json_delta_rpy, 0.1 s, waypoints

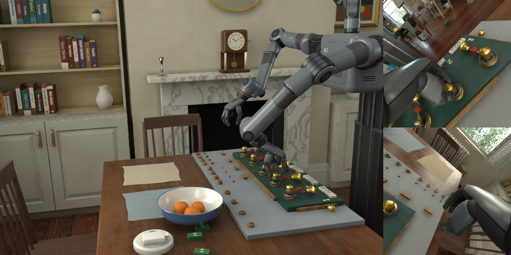R 505 -322 182, -1 0 -100, 100 4 -1, 31, tips 17 23 123, 26 71 125, 6 71 124, -13 40 67. L 467 205 87, -1 0 -100, 98 -17 -1, 17, tips 16 -29 123, 25 -64 125, 6 -62 124, -13 -42 57. Base. Camera 1011 1602 654, -14 -96 -24, -99 15 -3

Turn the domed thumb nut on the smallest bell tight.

{"right": {"position": {"x": 0.6, "y": 0.1, "z": -0.1}, "thumb": {"thumb_x": 0.0, "thumb_y": -0.3, "thumb_z": 0.0}, "index": {"index_x": 0.2, "index_y": 1.1, "index_z": 0.3}, "ring": {"ring_x": -0.1, "ring_y": -0.1, "ring_z": -0.3}}, "left": {"position": {"x": 0.3, "y": 2.0, "z": 4.0}, "rotation": {"roll": -0.1, "pitch": -0.3, "yaw": 9.8}, "grip": 0.19, "thumb": {"thumb_x": 0.0, "thumb_y": 1.4, "thumb_z": 0.1}, "index": {"index_x": 0.0, "index_y": -1.0, "index_z": 0.0}, "middle": {"middle_x": 0.0, "middle_y": -1.1, "middle_z": 0.1}, "ring": {"ring_x": 0.0, "ring_y": 0.5, "ring_z": 0.1}}}
